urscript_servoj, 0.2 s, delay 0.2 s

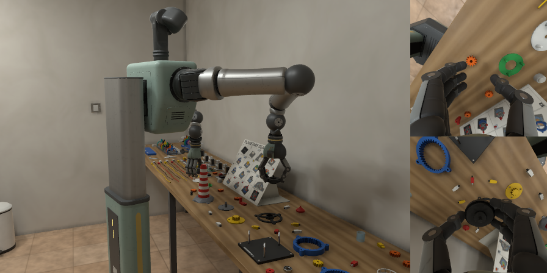R joints 98 62 -114 125 -74 -6 26, 401 -306 217, -1 0 -100, -57 82 1, 53, tips 0 -34 145, 23 29 146, 0 37 147, -23 30 146. L joints 87 56 -123 111 -57 -13 -13, 414 308 104, -1 0 -100, 90 44 -1, 45, tips 0 32 145, 23 -30 147, 0 -31 146, -23 -30 147. Torso joints 843. Base. Camera -596 -1265 602, 56 82 -15, 82 -57 -1
servoj([1.7123, 1.0853, -1.9943, 2.1775, -1.2918, -0.1089, 0.4546]) # right
rq_move(147) # right
set_thumb([0.000, -0.034, 0.145]) # right
set_index([0.023, 0.029, 0.146]) # right
set_middle([0.000, 0.037, 0.147]) # right
set_ring([-0.023, 0.030, 0.146]) # right
servoj([1.5215, 0.9784, -2.1504, 1.9344, -0.9906, -0.2282, -0.2232]) # left
rq_move(165) # left
set_thumb([0.000, 0.032, 0.145]) # left
set_index([0.023, -0.030, 0.147]) # left
set_middle([0.000, -0.031, 0.146]) # left
set_ring([-0.023, -0.030, 0.147]) # left
set_torso([0.843])
set_base([0.000, 0.000, 0.0000])

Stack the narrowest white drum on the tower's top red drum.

servoj([1.7117, 1.0808, -1.9939, 2.1746, -1.2919, -0.1076, 0.4560]) # right
rq_move(178) # right
set_thumb([0.000, -0.022, 0.143]) # right
set_index([0.023, 0.026, 0.145]) # right
set_middle([0.000, 0.023, 0.145]) # right
set_ring([-0.023, 0.026, 0.145]) # right
servoj([1.5205, 0.9775, -2.1504, 1.9290, -0.9894, -0.2246, -0.2267]) # left
rq_move(164) # left
set_index([0.023, -0.031, 0.147]) # left
set_middle([0.000, -0.030, 0.146]) # left
set_base([0.015, 0.079, -0.1299])
